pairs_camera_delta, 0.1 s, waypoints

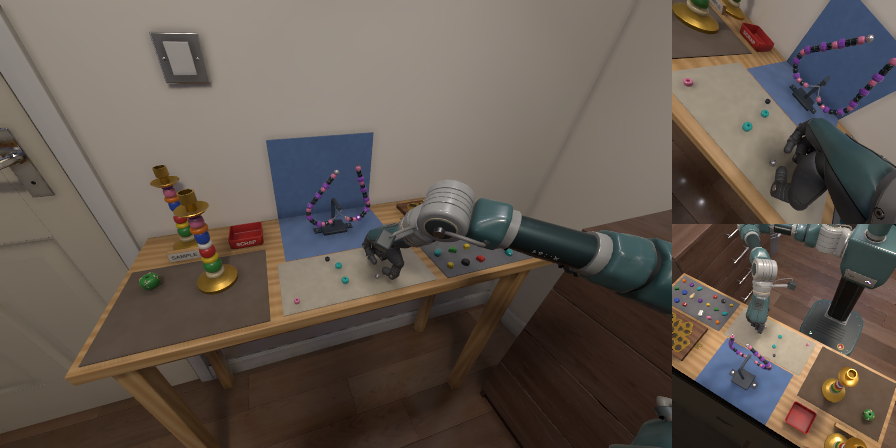R 98 100 537, 1 83 55, -53 -46 71, 11, tips 17 28 106, 18 66 108, 6 43 74, -10 40 66, -21 39 59. Base. Head -18 33. Camera 402, 0 -83 -55

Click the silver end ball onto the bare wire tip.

position x=+0 y=+3 z=+2 rotation rx=-0.1 ry=+0.1 rz=+0.0 grip=+1 thumb thumb_x=+0 thumb_y=+0 thumb_z=+0 index index_x=+0 index_y=+0 index_z=+0 middle middle_x=+0 middle_y=+0 middle_z=+0 ring ring_x=+0 ring_y=-1 ring_z=-1 little little_x=+1 little_y=+0 little_z=-1 | base forward=-1 left=+0 turn_left=+0.0
